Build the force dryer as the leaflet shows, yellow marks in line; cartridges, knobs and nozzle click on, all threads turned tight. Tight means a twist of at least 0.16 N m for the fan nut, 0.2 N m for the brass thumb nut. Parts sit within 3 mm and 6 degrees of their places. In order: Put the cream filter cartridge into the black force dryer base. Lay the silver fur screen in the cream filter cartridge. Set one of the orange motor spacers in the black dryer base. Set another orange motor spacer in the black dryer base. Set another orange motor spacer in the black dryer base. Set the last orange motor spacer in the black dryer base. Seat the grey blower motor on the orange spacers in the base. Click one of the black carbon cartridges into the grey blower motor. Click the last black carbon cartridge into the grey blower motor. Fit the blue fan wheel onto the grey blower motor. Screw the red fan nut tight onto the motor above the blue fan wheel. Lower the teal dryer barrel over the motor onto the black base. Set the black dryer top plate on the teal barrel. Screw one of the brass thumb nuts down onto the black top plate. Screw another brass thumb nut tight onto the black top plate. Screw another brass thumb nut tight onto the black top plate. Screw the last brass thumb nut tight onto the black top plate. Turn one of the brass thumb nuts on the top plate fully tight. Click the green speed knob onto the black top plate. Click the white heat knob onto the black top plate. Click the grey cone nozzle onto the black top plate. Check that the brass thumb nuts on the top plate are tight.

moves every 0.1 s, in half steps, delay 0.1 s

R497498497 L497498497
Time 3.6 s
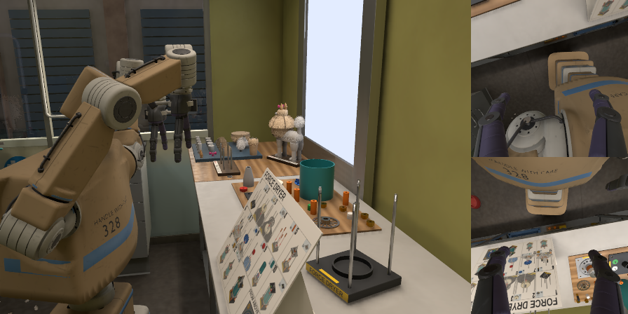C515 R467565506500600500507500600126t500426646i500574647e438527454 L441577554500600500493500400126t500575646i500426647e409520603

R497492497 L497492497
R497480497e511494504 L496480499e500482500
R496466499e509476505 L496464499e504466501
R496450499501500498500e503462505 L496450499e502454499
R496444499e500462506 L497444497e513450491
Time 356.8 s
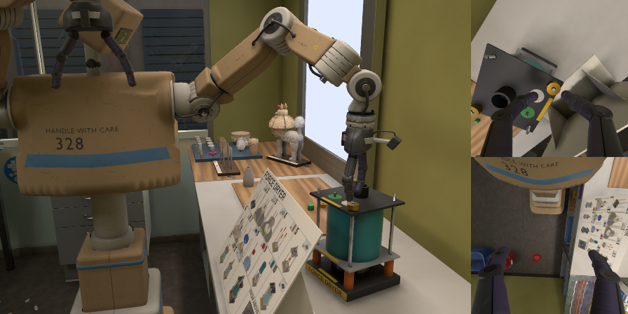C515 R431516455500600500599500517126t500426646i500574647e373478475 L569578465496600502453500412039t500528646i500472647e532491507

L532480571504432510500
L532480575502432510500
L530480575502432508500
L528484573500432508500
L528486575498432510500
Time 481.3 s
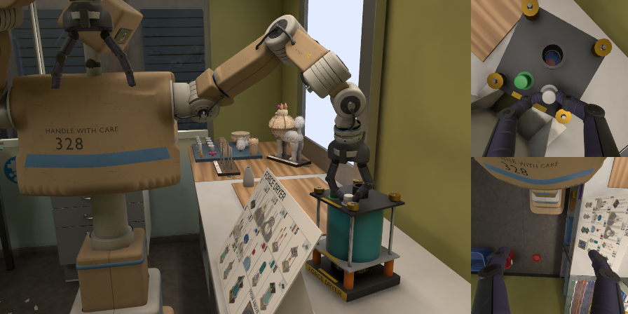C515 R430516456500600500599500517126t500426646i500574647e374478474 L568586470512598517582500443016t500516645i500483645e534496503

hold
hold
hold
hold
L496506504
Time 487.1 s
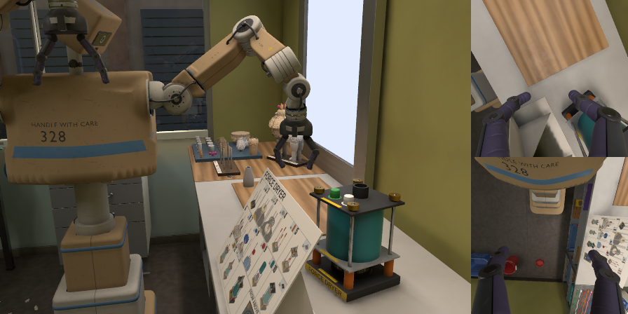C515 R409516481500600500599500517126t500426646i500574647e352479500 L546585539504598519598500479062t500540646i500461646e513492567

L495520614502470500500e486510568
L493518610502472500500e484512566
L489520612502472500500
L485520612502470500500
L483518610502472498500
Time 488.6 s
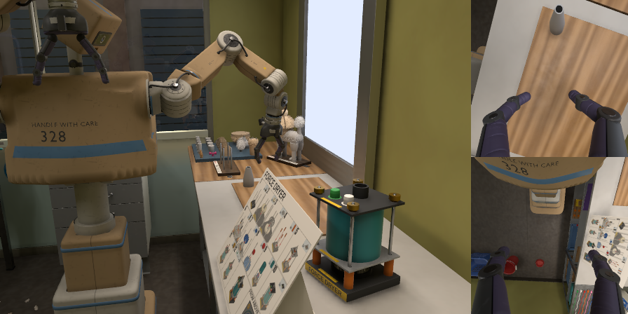C515 R409516481500600500599500517126t500426646i500574647e352479499 L530603624489598516583501555062t500540646i500461646e493501608

L461518603502472500500e495528522
L459518603502470500500
L461520601502472500500
L461524601502472500500
L465526595502474500500
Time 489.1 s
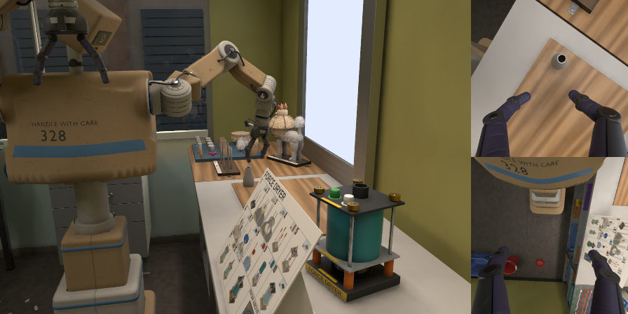C515 R409516481500600500599500517126t500426646i500574647e352479500 L520609651484598513566501575062t500540646i500461646e491512614

L476536565502482498500
L487544534502492498500
L494530512502496500500
hold
L498498498
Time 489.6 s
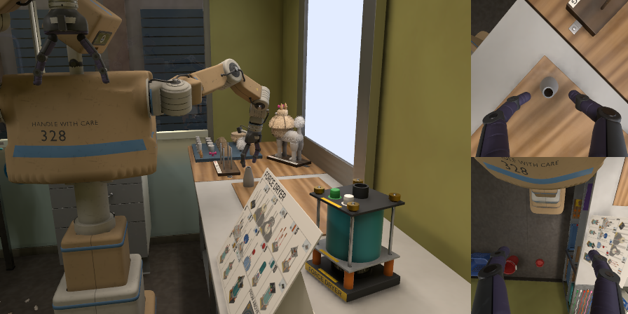C515 R409516481500600500599500517126t500426646i500574647e352479500 L515618664483598511557500582062t500540646i500461646e493523616

hold
hold
hold
L498498496
L498498494
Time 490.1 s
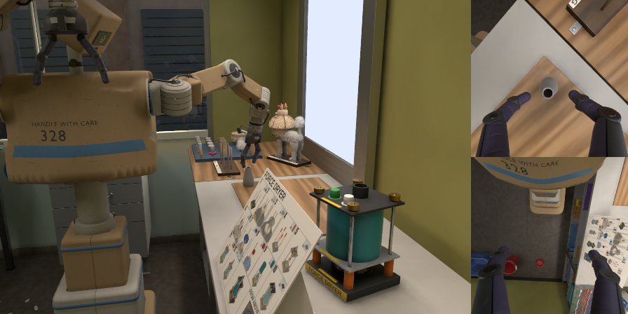C515 R409516481500600500599500517126t500426646i500574647e352479500 L515618663483598512557500582062t500540646i500461646e493523616

hold
hold
hold
L496514500t500497500i500504500
L494534500500502500500t500489499i500516498
L496544500t500495500i500507500
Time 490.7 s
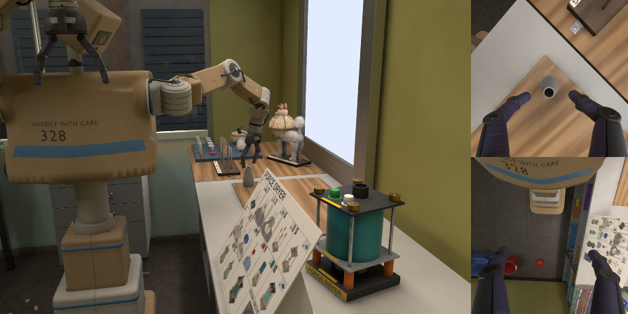C515 R409516481500600500599500517126t500426646i500574647e352479500 L515621663483598511557500582060t500539646i500462646e493525617

L498546500t500501500i500499500
L498544500i500493501
L498544498
L498542498t500501500
L498536500
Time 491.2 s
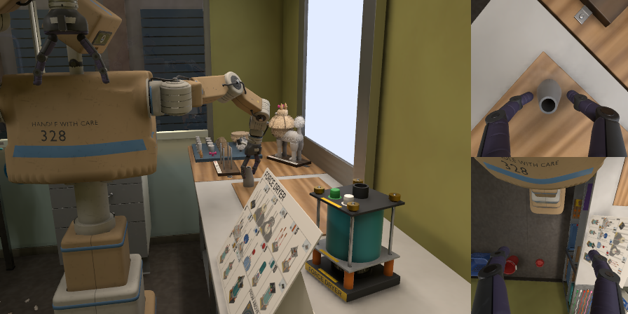C515 R409516481500600500599500517126t500426646i500574647e352479500 L515633663483598511558500582056t500537646i500464646e494538617

L496522498
hold
hold
Lt500495500i500505500
hold
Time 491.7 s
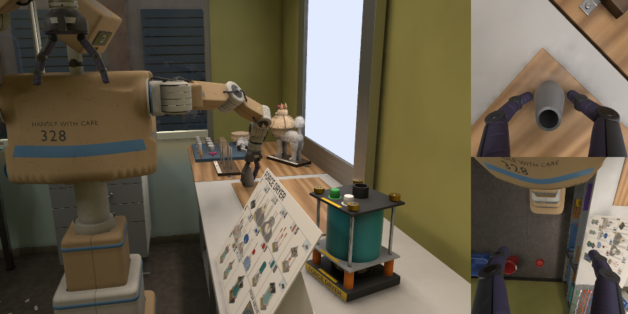C515 R409516481500600500599500517126t500426646i500574647e352479500 L515637663483598512558500582057t500537646i500464646e494542616

hold
Lt500496500i500505500
Lt500496500i500505500
Lt500496500i500505500
Lt500496499i500507498
Lt500487497i500520494
Lt500478493i500532488
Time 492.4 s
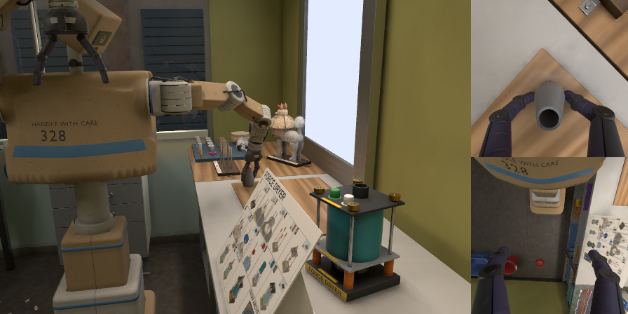C515 R409516481500600500599500517126t500426646i500574647e352479500 L515637663483598512558500582044t500531646i500470647e494542616

Lt500476492i500534487
Lt500475491i500535486
hold
hold
L500468490500508500500e488484508
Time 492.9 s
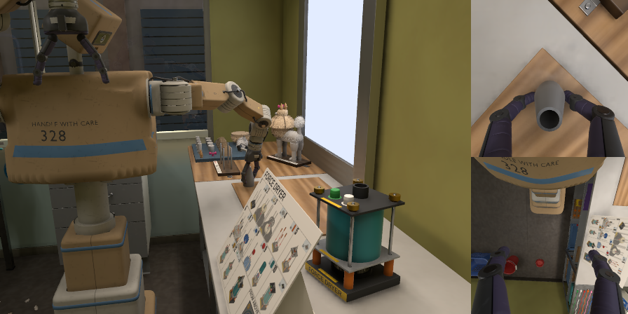C515 R409516481500600500599500517126t500426646i500574647e352479500 L515637663483598512558500582041t500529645i500472646e494542616

L505442476500520500500e472446519
L515436450500530500500e472408515
L524448419500534500500e494398496
L529458397498536500500e508408482
L531462393498536500500
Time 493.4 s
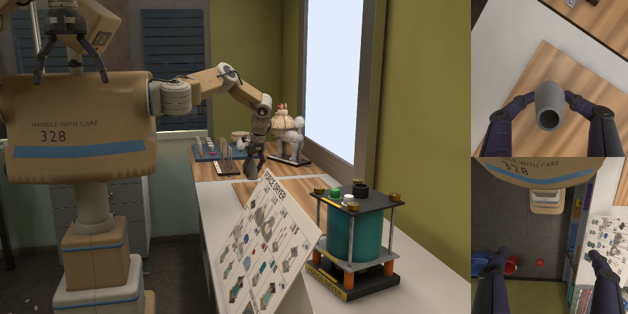C515 R409516481500600500599500517126t500426646i500574647e352479500 L520624648487598517576499564041t500529645i500472646e490521618

L531464397498536500500
L531464399498536500500e527442463
L531464399498536500500e543436445
L529464399498536500500e542442441
L527466399498536500500
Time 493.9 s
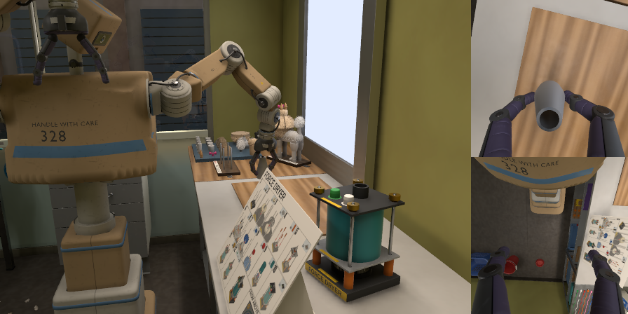C515 R409516481500600500599500517126t500426646i500574647e352479500 L529615622493598520593499536041t500529645i500472646e497505607

L529466399498536500500
L531464401498534500500
L532464405498534500500
L531464403498536500500
L531464401498536500500e525490461
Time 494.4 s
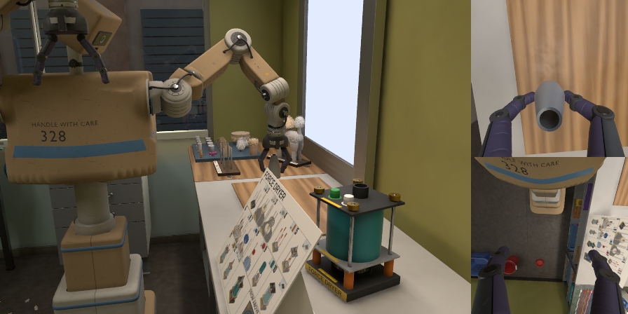C515 R409516481500600500599500517126t500426646i500574647e352479500 L538607596500598521600499504041t500529645i500472646e503497595

L529464401500536500500e525498465
L529464403500536500500e527500463
L531464403498536500500
L533464403498536500500
L531464403498536500500
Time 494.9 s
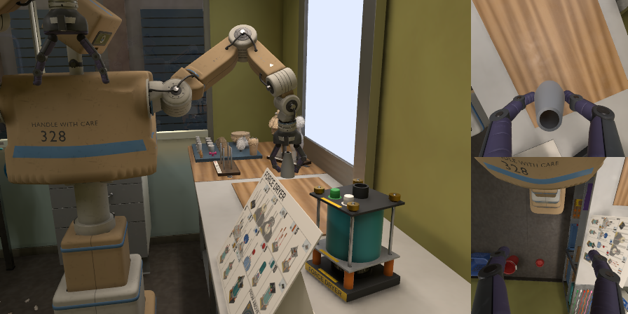C515 R409516481500600500599500517126t500426646i500574647e352479500 L547598570506598520596500472041t500529645i500472646e509496585

L531462403500536500500
L529462403500536498500
L529464401498536498500
L531464403498536500500
L531462403498536500500
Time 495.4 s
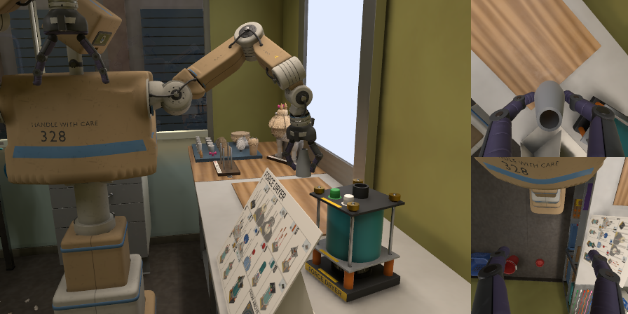C515 R409516481500600500599500517126t500426646i500574647e352479500 L556589543512598517582500442041t500529645i500472646e515495568

L531462405498536498500
L531462405498536498500
L532462405498536500500
L531462403498536500500
L529462403498536498500
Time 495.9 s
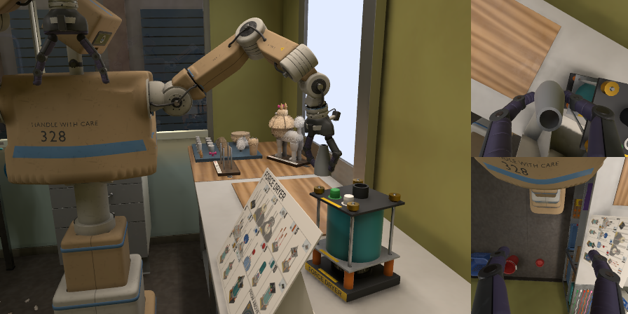C515 R409516481500600500599500517126t500426646i500574647e352479500 L565580518516598512559500419041t500529645i500472646e515493547

L530464405498536498500
L532462405498536498500
L532464407498536498500
L532464405498536498500
L530472411498534498500
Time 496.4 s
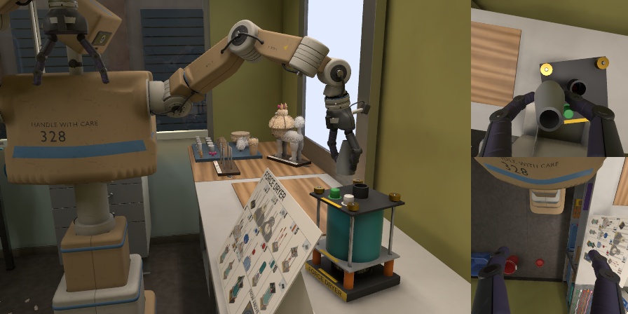C515 R409516481500600500599500517126t500426646i500574647e352479500 L574571491520598505529499404041t500529645i500472646e510499522

L520498437500524500500
L511522466500514500500
L504520492498506498500
L500504502
L496496504
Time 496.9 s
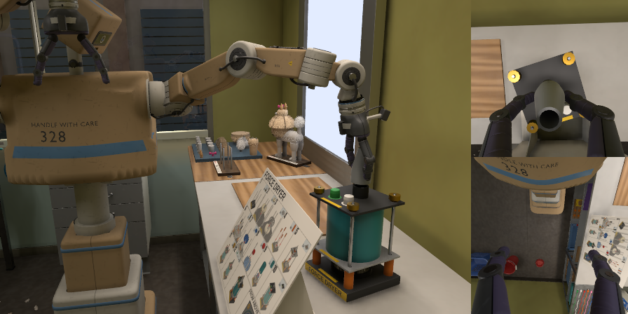C515 R409516481500600500599500517126t500426646i500574647e352478500 L577574482520598503517499401041t500529645i500472646e510507514

hold
hold
hold
L496496506
L494496508
